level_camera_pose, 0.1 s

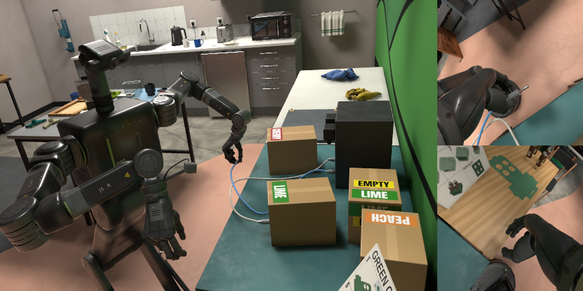R -173 601 752, 21 94 27, -8 30 -95, 32, tips 15 23 124, 24 71 125, 7 70 125, -10 40 66, -21 39 59. L -18 807 1574, 22 96 -14, 87 -26 -41, 12, tips 16 -34 124, 24 -61 125, 6 -60 126, -10 -43 56, -22 -42 51. Base. Camera 857, -5 42 91, 99 13 0
R457650438521594527492530405032t500500500i500500500m500500500r500500500l500500500 L496702643522596486587474459012t500500500i500500500m500500500r500500500l500500500 B500500500

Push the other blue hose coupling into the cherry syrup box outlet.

L498702643524594478578468447000t500478492i498510497m500512494
